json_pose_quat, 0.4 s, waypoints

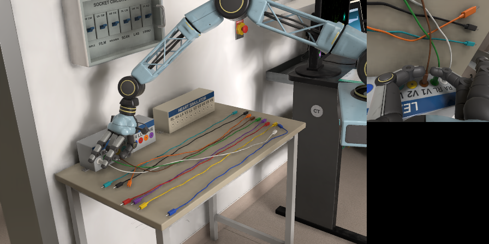R 940 102 34, 20 23 -95, 28 92 28, 9, tips 0 -18 158, 30 115 164, 0 14 160, -30 116 164. Base. Camera 259 1490 799, 27 -88 -38, -96 -27 -6
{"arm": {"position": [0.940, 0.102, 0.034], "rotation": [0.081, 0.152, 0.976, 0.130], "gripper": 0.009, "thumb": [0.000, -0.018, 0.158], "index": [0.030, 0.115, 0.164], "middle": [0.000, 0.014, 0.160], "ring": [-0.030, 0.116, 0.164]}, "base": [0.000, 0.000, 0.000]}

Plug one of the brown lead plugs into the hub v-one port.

{"arm": {"position": [0.942, 0.100, 0.035], "rotation": [0.080, 0.153, 0.976, 0.130], "gripper": 0.000, "thumb": [0.000, -0.016, 0.158], "index": [0.030, 0.124, 0.157], "middle": [0.000, 0.011, 0.160], "ring": [-0.030, 0.125, 0.157]}}
